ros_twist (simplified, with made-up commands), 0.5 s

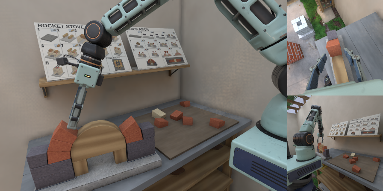R 452 475 1026, 8 40 -91, 98 -20 0, 71. Base. Camera -68 524 1222, 81 -51 -27, -54 -84 -5

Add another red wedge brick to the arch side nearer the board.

twist: {linear: {x: 0.002, y: -0.216, z: 0.039}, angular: {x: -0.04, y: -0.02, z: -0.51}}
gripper: {position: 0.074}
cmd_vel: {linear: {x: 0.000, y: 0.000}, angular: {z: 0.000}}
